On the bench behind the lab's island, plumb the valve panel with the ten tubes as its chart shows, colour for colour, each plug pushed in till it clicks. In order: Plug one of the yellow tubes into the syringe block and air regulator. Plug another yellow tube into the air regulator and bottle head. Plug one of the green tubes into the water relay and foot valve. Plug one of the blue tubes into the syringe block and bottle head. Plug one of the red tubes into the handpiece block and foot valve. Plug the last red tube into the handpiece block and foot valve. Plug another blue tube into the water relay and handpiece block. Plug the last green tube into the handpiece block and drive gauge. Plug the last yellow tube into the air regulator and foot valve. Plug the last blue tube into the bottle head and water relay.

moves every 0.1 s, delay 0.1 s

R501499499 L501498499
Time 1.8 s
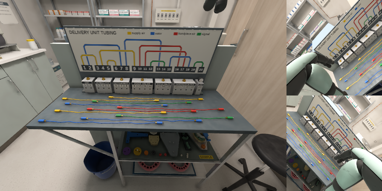C534 R520487283500600500495500600081t513490603i518589604m503590605e587478260 L430481317500600500505500400080t513510603i518411604m503411605e398491257 E498520

R501497498 L501496498
R501492497e501492494 L501492496e500492496
R500486496501500500500e502485490 L501486495501500500500e500485492
R501481494e503480489 L501480494e501479491
R501478496e502478490 L500477496e503477493
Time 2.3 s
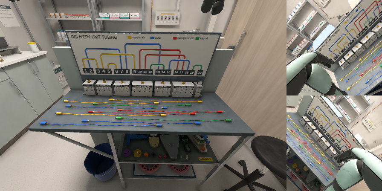C533 R520487284500600500494500600081t513490603i518589604m503590605e588479259 L430480318500600501505501400080t513510603i518411604m503411605e398492257 E498520

R501474498e500475490 L501474498e505474495
R501474500e500475490 L501473500e506474495
R501477500e500477492 L501476500e504476495
R501480500e501479494 L501479499e502479496
R500479499e501479494 L500480499e502479496
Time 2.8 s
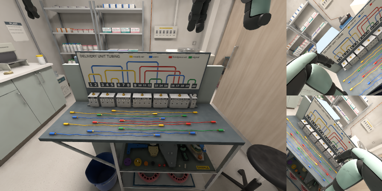C529 R520489292500600500494500600081t513490603i518589604m503590605e587480261 L430482326500600501505501400080t513510603i518411604m503411605e400492262 E498520

R500478499e500479494 L500479499e503479496
R500480499e500480495 L501480499e502480497
R501480499e501480496 L501480499e503480498
R501479500e500479495 L500479500e503479498
R501479500e500479495 L501478500e504479498
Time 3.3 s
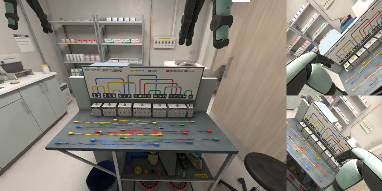C526 R520491299500600500494500600081t513490603i518589604m503590605e587481265 L429484333500600501505501400080t513510603i518411604m503411605e402494266 E498520

R500480499e500480496 L501480499e502480498
R500481499e500480497 L501480499e502480498
R501479500e500479496 L500479500e504479499
R501479500e500479496 L501479500e503480499
R501479500e500480497 L501480500e502480499
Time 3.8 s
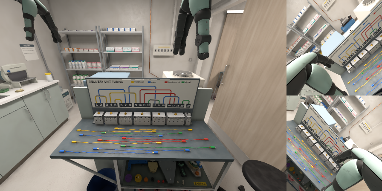C523 R519493305500600500494500600081t513490603i518589604m503590605e587482267 L429486339500600501505501400080t513510603i518411604m503411605e403495270 E498520

R501479500e500479497 L500479500e503480499
R501479500e499479497 L500479500e503480499
R500480500e499480497 L501480500e503480500
R500483500e500481499 L501483499e501482500
R501487499e502483500 L501487499e497485500
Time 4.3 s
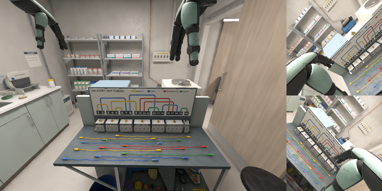C521 R519495310500600500494500600081t513490603i518589604m503590605e586483269 L429488344500600501505501400080t513510603i518411604m503411605e404496274 E498520

R501492499e502489500 L500493500e498491501
R501497500e500496500 L500497500500500500500
R501499500499500500500
hold
hold
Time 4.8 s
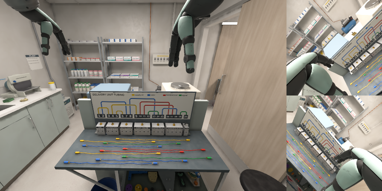C521 R519497312500600499494501600081t513490603i518589604m503590605e587483271 L428491346500600500505500400080t513510603i518411604m503411605e403496275 E498520

hold
R500498497
R498502499499500503500
R494508504495500507500
R490514508491500512500e504510514
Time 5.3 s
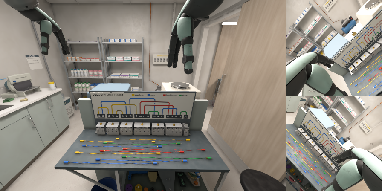C521 R518498312497600498494502600081t513490603i518589604m503590605e587483272 L428490346500600501505501400080t513510603i518411604m503411605e403496275 E498520

R485520511486502518500e507515518
R480524511481504525500e509521524
R477524511475506531500e513528528
R475521511469510536500e515534529
R476516512462516540500e517541529
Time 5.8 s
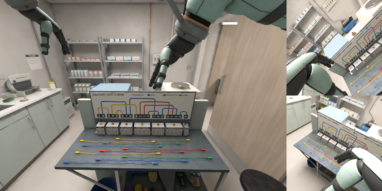C521 R505510317454582465493536593081t513490603i518589604m503590605e591493283 L429490346500600500505500400080t513510603i518411604m503411605e404496274 E498520

R480508517454522543500e520547526
R489500526446526545500e522551521
R501496538440529545500
R516498552435532544500
R531506562431532543500
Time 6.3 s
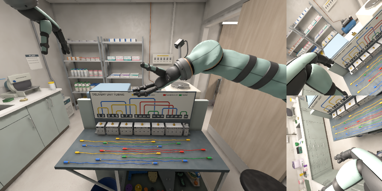C521 R497510333407478472469590530081t513490603i518589604m503590605e601518295 L429490345500600500505500400080t513510603i518411604m503411605e403496274 E498520

R545519568430531541500
R555534568432530539500
R561548561436528537500
R562557550442526535500
R558560537449523531500
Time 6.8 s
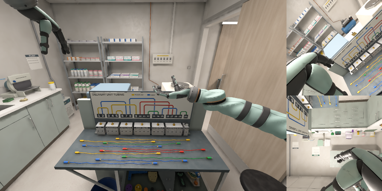C521 R526527373455455577412535469081t513490603i518589604m503590605e613544292 L429490345500600500505500400080t513510603i518411604m503411605e403496274 E498520

R550557525458520526500
R539549514467517520500
R527536507477512514500
R516520502487507508500 L499499498
R506507500495503503500
